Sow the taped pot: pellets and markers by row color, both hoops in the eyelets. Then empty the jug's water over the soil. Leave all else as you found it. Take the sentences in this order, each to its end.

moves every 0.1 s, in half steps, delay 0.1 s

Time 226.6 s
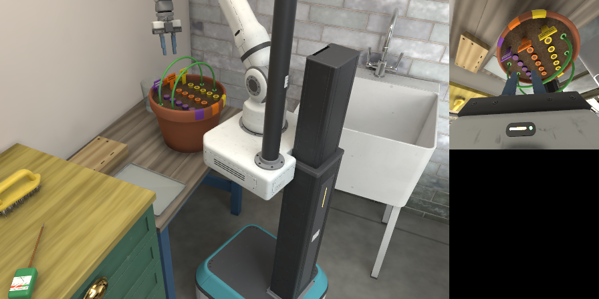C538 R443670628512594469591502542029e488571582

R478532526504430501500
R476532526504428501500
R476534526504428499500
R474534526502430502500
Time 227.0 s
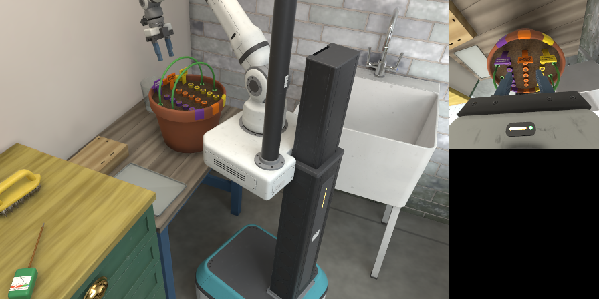C538 R438676634524595480560502580050e480578584

R474534526502430502500
R474534526500430502500
R473536524500428502500
R472538526499428504500
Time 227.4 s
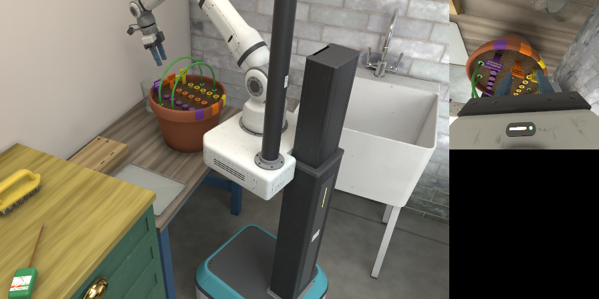C538 R433683639530595494514501599050e474584584

R469538525499428504500
R469540525500430502500
R469542525500430502500
R469544525501428504500
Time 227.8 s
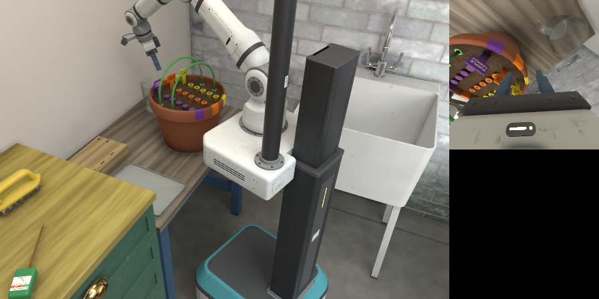C538 R427691644527596508464502593050e470588585

R469546525499428504500
R469548525498428502500
R467554525498430502500
R467562523501430504500
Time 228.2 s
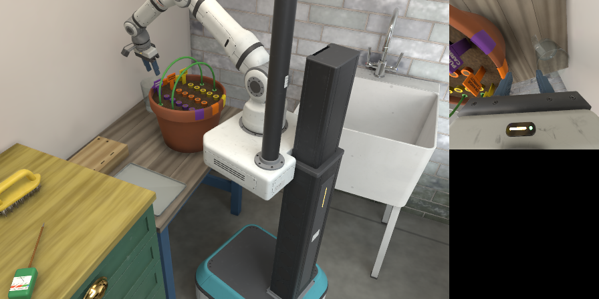C538 R420701649519597518424502565050e468593586

R469568521501430504500
R472576518501438504500
R476580516498450502500
R485564510500470502500
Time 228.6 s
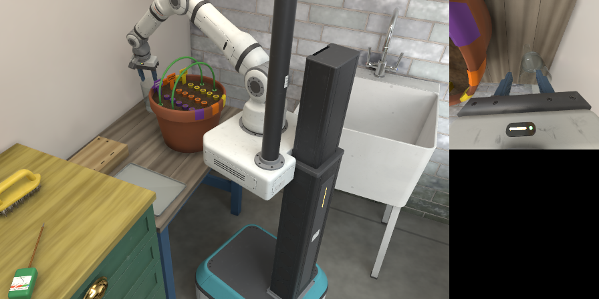C538 R414714653506597524403501523050e465600589

R493540505500486502500
R500518500
hold
R500500500500500500500
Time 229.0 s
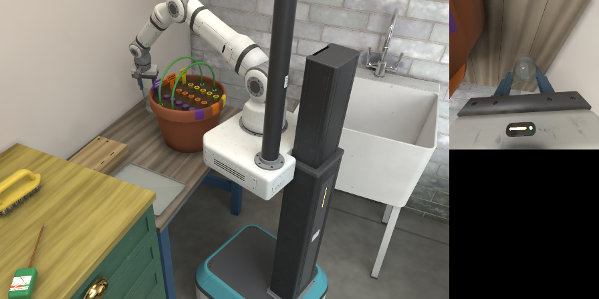C538 R412724654502597524400500508050e464607592

hold
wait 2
R500512502
R500524502500498500500
R500544502500496500500
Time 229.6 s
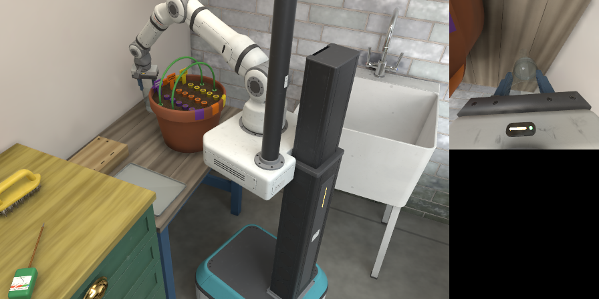C538 R412725655502597524400500508050e463608592

R500554502
R500558502500498500500
R500554502
R500550502
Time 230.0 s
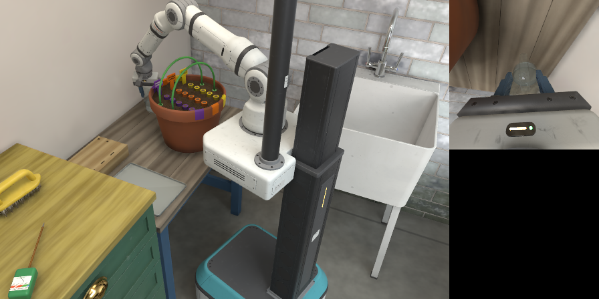C538 R412735655502597524400500506050e462615594

R500548502
R500540502
R502530500
R500514500
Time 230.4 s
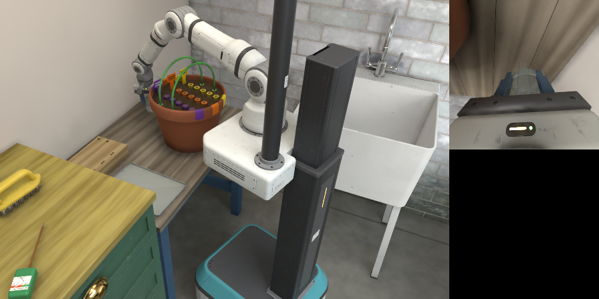C538 R412745655502597524400500506050e460623595

R500506500
hold
R500500500500500500460
R500498498500500500460
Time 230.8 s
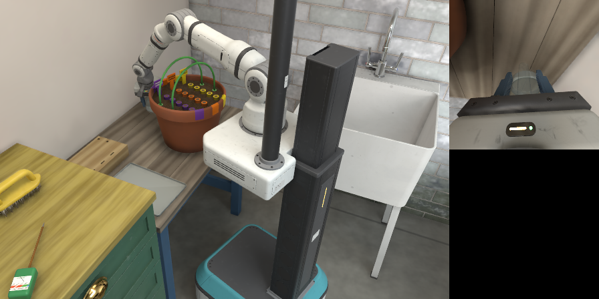C538 R412747655501597524400500506050e460625596

R500498498500500500460
hold
R500500500500500500460
R500500500500500500467
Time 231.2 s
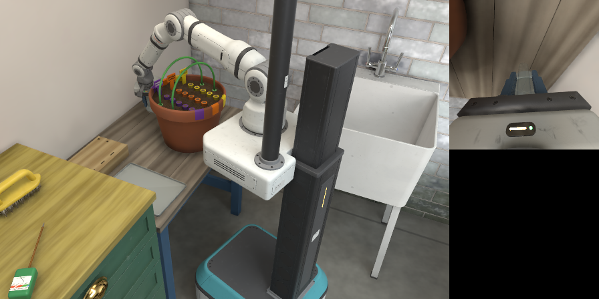C538 R412747655501597524400500506028e460625595

hold
hold
hold
hold
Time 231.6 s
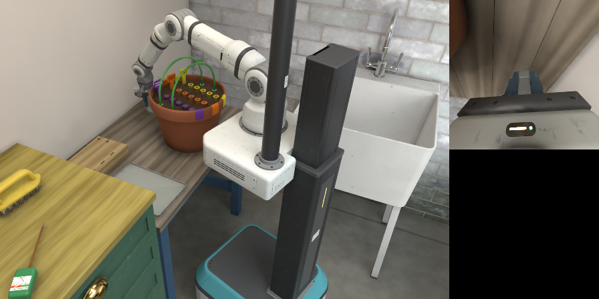C538 R412747655502597524400500506022e460625595

R500492500
R500482500
R494464499498504500500
R487446494498510500500
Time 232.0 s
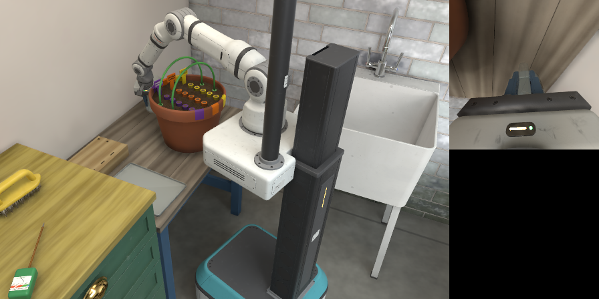C538 R412745655502597523400500506022e460624596

R478430487494518501500
R471424482492524501500
R464422477488530504500
R460422474488534504500
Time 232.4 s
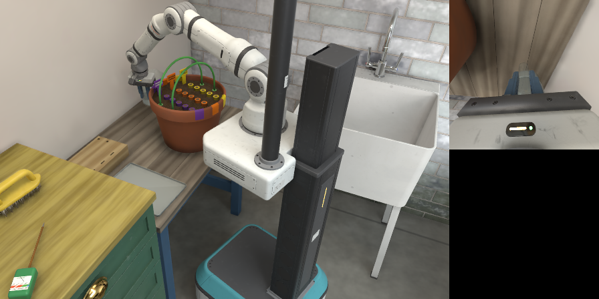C538 R407732652504599516402501520022e460618594

R461422469487536506500
R465422469487536506500
R471422468489536508500
R473424468489538508500
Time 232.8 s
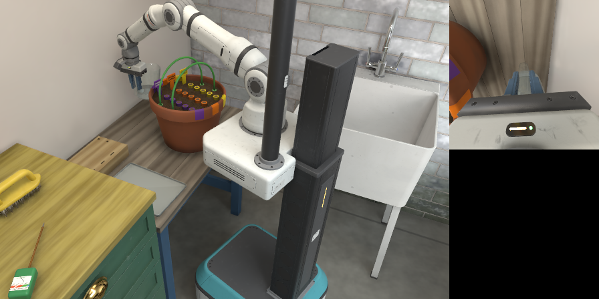C538 R399717646503600504411501545022e460613591

R475424467489538508500
R479426467489536508500
R483428466491536509500
R485430466491536509500
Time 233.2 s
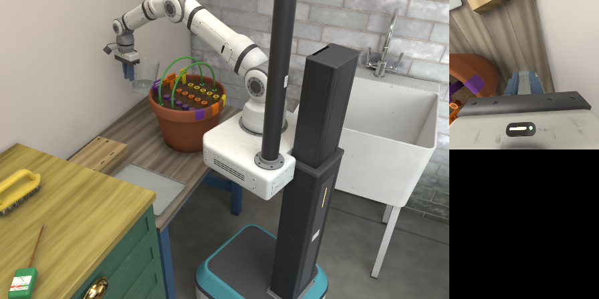C538 R394703640497600496426501567022e461605588

R487432468492536511500
R489436469492536511500
R494438471494538511500
R496442470494538511500
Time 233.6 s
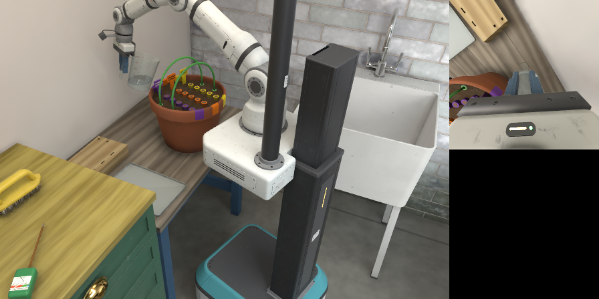C538 R392690633486599491446500584022e465595584

R496446472494536513500
R498448474494536513500
R503450477496536515500
R507454477496536515500
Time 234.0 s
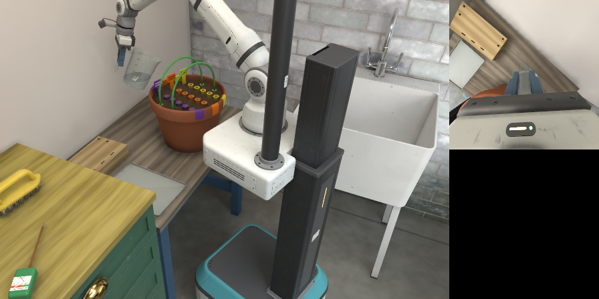C538 R391679628474596491470500595022e470584579

R511456478496536517500
R513458480496534517500
R515458482499530518500
R516460484501524518500
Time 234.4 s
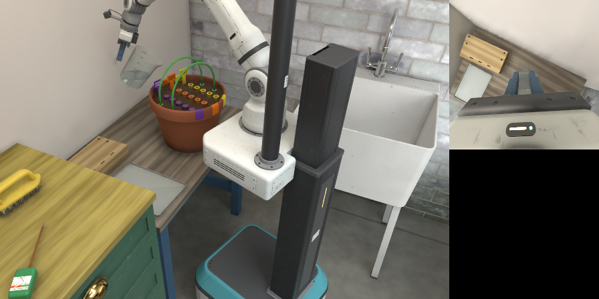C538 R392671624460592497494500600022e478573573

R514464488500516516500
R513470492500510514500
R509478495499504510500
R508484497501502506500
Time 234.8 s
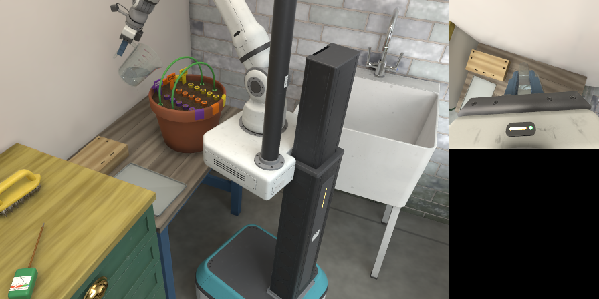C538 R395665621449586503505500600022e485565568

hold
R502496500500500500500
hold
hold
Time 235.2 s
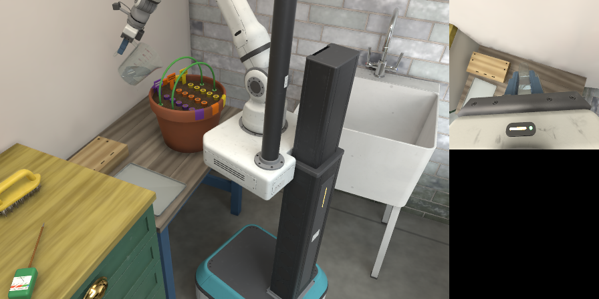C538 R395664621447585503506500600022e486563567

hold
hold
hold
hold
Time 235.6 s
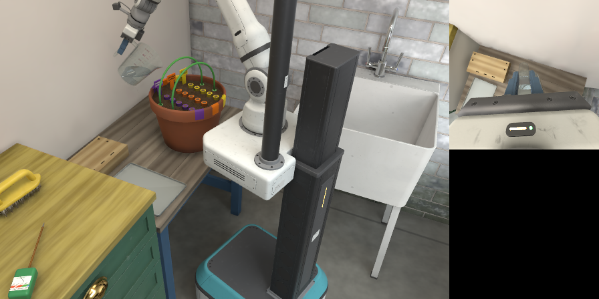C538 R395664621448585503506500600022e486564568

R504496497500500500500
hold
hold
hold
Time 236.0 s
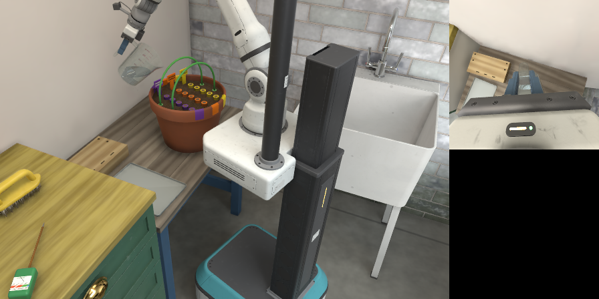C538 R396664621447585503506500600022e487563567

hold
R502494500500500502500
R504490499501500504500
R508482499499500510500
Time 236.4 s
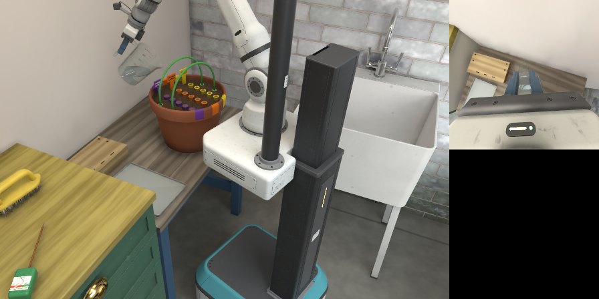C538 R396663621446584503505500600022e487563567

R512472498500500516500
R516466500501500520500
R518464497501500522500
R516468498501500520500
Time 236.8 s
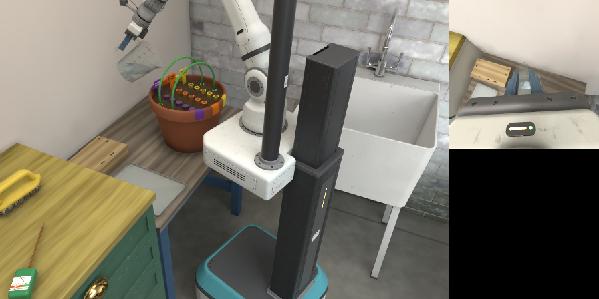C538 R398658621436577503506500600022e491560566

R516472498502500516500
R514476498502500514500
R514482498500500512500
R512484500500500512500
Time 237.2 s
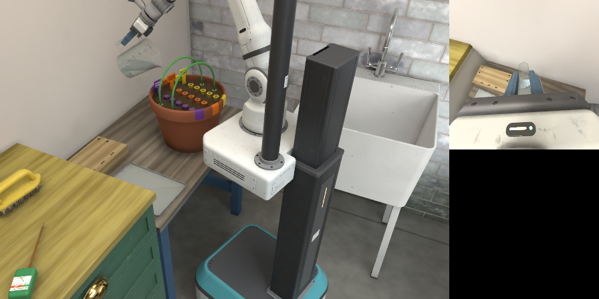C538 R401653621428569504506500600022e496557564

R510484501501500510500
R512482498501500510500
R512484498501500510500
R514484500500500512500
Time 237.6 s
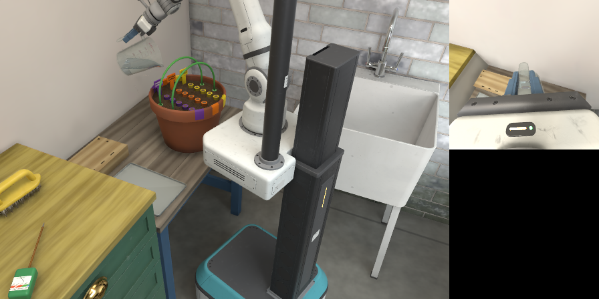C538 R403650621422563505506500600022e498556564

R512484498500500512500
R514484498500500512500
R514484498501500510500
R514486498501500510500
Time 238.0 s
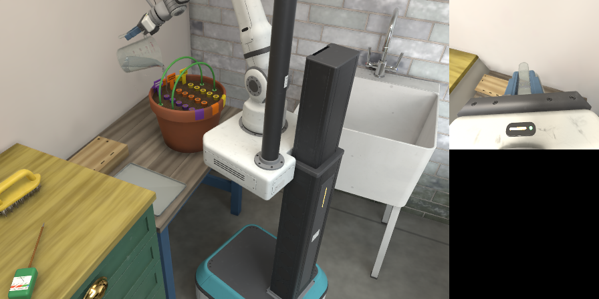C538 R405647620417556505506500600022e501555563

R512486498502500512500
R514486498502498512500
R514486500499500510500
R514484500499500510500
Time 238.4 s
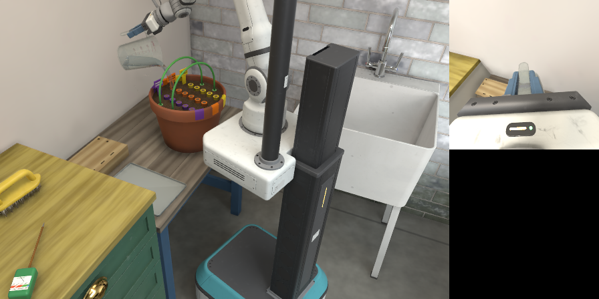C538 R407645620413549505505500600022e503554563

R514486500502500512500
R516486500502500512500
R516488500502500512500
R516488498500500512500
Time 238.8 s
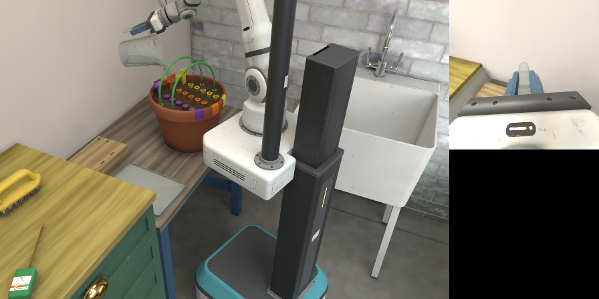C538 R410642620409542505506500600022e505554563

R514488498502500512500
R516488500500500512500
R518488499500500512500
R520488499500500512500
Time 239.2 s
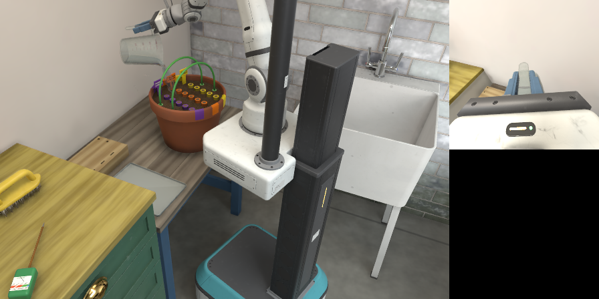C538 R413640620406534506506500600022e506553563

R520488497502500514500
R524486496501500518500
R526486498501500520500
R530486498501500520500
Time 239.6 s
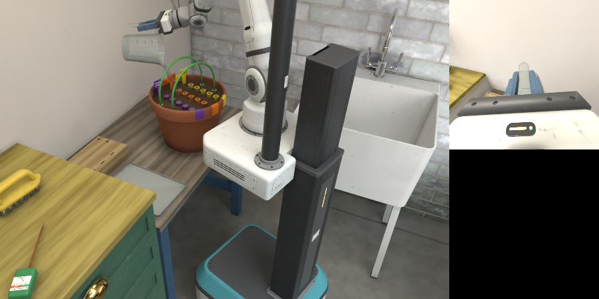C538 R417638620403524506506500600022e508553564

R532486499503500522500
R532488497501498520500
R528490498501498518500
R520492499500500514500
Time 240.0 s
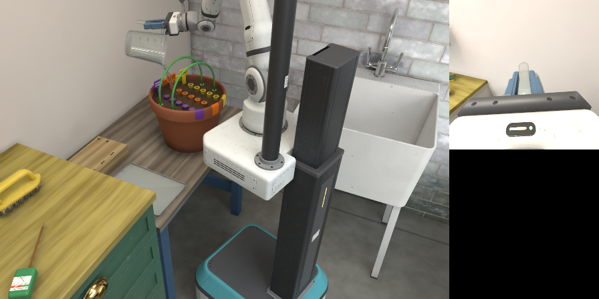C538 R424635619401510505506500600022e509554567

R512494498501500510500
R506498499
R502500500500500502500
hold
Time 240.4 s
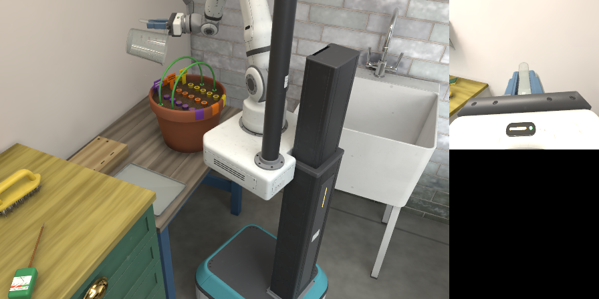C538 R426635619400504506506500600022e510555569

hold
hold
R494500499499500496500
R486502500499500492500
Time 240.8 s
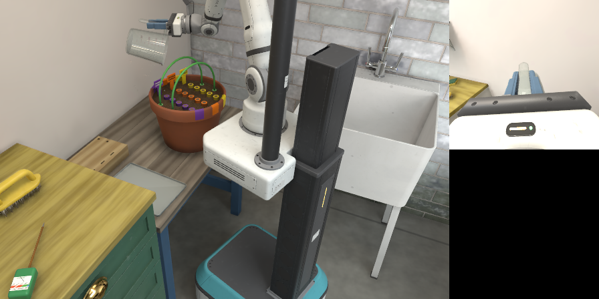C538 R426635619400504506506500600022e510555569

R472508500499500482500
R458516502498500472500
R442524503498500460500
R434536502497500452500
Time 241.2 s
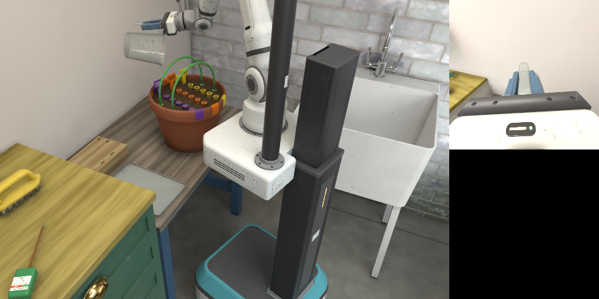C538 R419637620402519505506501600022e509554567

R430548502496500444500
R430558504495500440500
R438562505497500442500
R448562504498502446500
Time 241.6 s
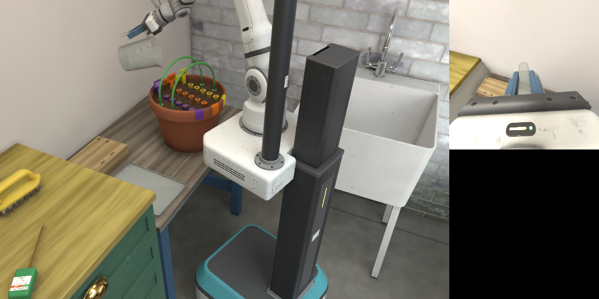C538 R405648620417556504505501600021e502555564

R458566502498502448500
R464568501496500448500
R468572505497496450500
R472574516501482451500
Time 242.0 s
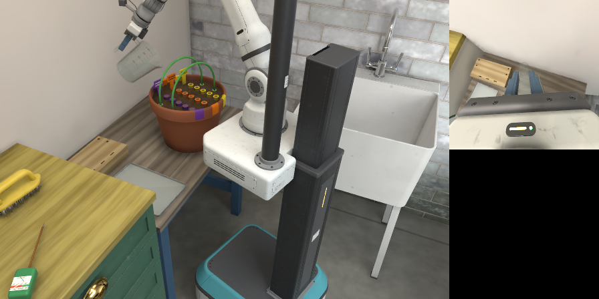C538 R396661621442582502505500600021e490561566

R478574526503468455500
R483570533504456461500
R489566532505448469500
R497566533508444474500
